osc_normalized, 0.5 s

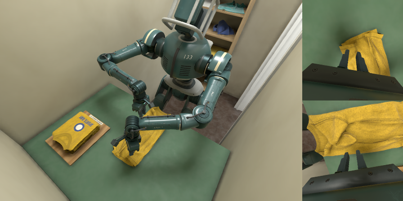R 375 -45 887, 0 10 -99, 100 10 1, 22. L 587 44 867, 15 -1 -99, -54 -84 -7, 22. Base. Camera 824 320 1633, -56 -38 -73, -59 81 3

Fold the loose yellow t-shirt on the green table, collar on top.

[0.334, -0.062, -0.004, -0.021, 0.000, -0.046, 0.60, 0.011, 0.082, 0.019, -0.017, 0.102, -0.376, 0.60, 0.000, 0.000, 0.000]
